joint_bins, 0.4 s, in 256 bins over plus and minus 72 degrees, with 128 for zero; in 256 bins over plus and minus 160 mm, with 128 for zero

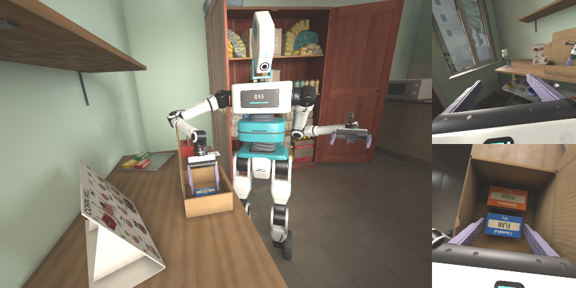R joints 58 56 -79 111 -121 63 27, 481 -209 812, 31 18 -93, 50 -86 0, 111. L joints -40 -6 78 123 123 -82 102, 216 423 992, 95 -29 -7, -29 -96 -3, 128. Torso joints 374. Base. Camera 1228 134 1296, -90 -33 -30, -33 94 -6

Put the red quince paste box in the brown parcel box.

139 134 136 140 141 144 130 220 128 128 128 128 128 128 128 255 128 128 128 128
